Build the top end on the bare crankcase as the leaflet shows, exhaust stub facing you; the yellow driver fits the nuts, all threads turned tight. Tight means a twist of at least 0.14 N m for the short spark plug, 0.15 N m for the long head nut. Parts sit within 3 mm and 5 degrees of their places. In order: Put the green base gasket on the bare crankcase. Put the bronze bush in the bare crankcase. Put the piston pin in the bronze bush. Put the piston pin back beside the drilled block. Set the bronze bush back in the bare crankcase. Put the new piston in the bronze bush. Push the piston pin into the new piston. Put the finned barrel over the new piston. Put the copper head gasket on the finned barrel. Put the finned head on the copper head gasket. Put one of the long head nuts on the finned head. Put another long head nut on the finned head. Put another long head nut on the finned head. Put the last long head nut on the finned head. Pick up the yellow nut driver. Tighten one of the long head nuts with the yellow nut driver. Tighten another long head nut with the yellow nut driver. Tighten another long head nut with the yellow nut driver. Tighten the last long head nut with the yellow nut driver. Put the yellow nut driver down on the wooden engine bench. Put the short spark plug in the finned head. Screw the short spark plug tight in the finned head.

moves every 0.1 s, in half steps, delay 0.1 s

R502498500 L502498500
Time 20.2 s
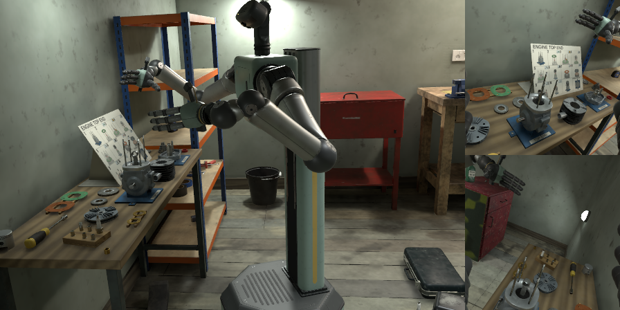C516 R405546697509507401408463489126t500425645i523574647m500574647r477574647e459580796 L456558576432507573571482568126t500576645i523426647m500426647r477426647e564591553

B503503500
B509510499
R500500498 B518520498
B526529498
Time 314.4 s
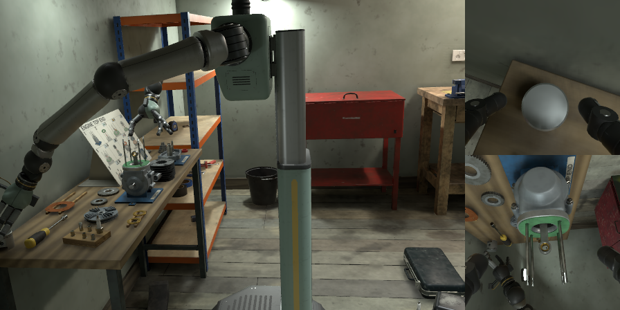C516 R409594678491571430599500486100t500440645i523602629m500558647r477603629e476514768 L323635547443582491486501599065t500542645i523401632m500460647r477398629e423529539

L502522500
L502510500
hold
hold
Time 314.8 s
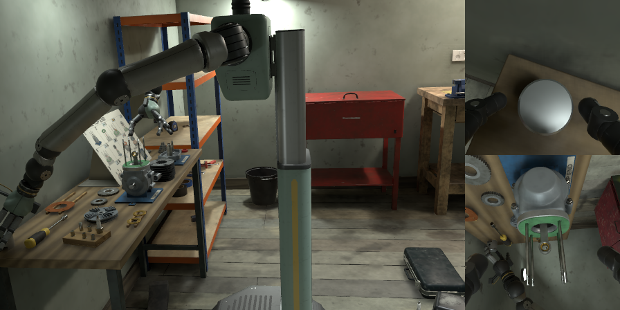C516 R409594678491570430599500486100t500440645i523602629m500558647r477603629e476514768 L323638547443581491486501599065t500542645i523401632m500460647r477398629e423532541

hold
L504498501t500498500m500502500
L504500501t500495500m500505500
L504500501
Lt500495500m500505500
Lt500495500m500505500
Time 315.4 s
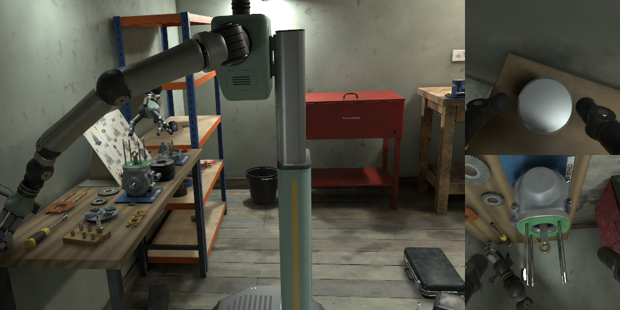C516 R409594678491570430599500486100t500440645i523602629m500558647r477603629e476514768 L323639547443581491486501599057t500539645i523401632m500464647r477398629e423532541

Lt500495500m500505500
Lt500495500m500505500
Lt500501500m500505500
Lt500501500m500505500
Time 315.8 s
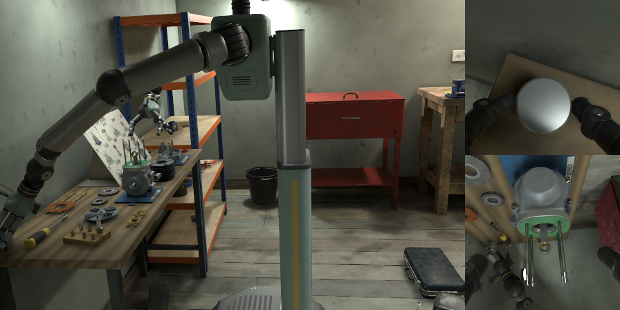C516 R409594678491570430599500486100t500440645i523602629m500558647r477603629e476514768 L323639547443581491486501599048t500536645i523401632m500470647r477398629e423532541

Lt500496499m500505499
Lt500491498i500500499m500510497r500505504
Lt500486498i500503503m500515496r500506505
Lt500487498i500506504r500506505
Li500506504m500516496r500506505
Li500506504r500506505
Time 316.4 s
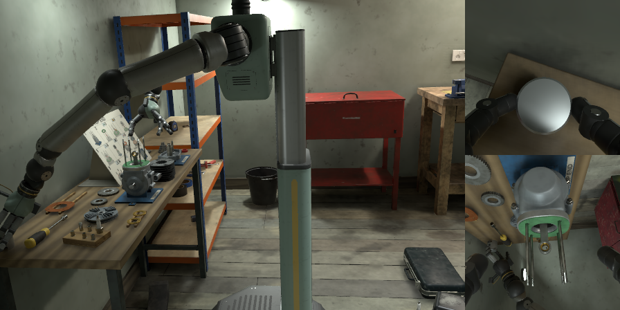C516 R409594678491570430599500486100t500440645i523602629m500558647r477603629e476514768 L323639547443581491486501599045t500533645i523406636m500471646r477403634e423532542

Li500507504r500507505
Li500507504r500507504
Li500507504r500506504
Li500507504r500506504
